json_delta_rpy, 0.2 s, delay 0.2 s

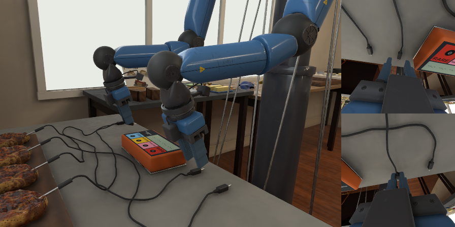R 403 -274 888, -32 1 -95, -6 -100 1, 11. L 417 95 886, -39 2 -92, -6 -100 0, 36. Base. Camera 797 496 1132, -58 -77 -25, -80 60 2

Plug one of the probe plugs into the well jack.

{"right": {"position": {"x": 12.9, "y": 33.5, "z": 16.5}, "rotation": {"roll": -1.0, "pitch": -12.4, "yaw": -0.3}, "grip": 0.00}}
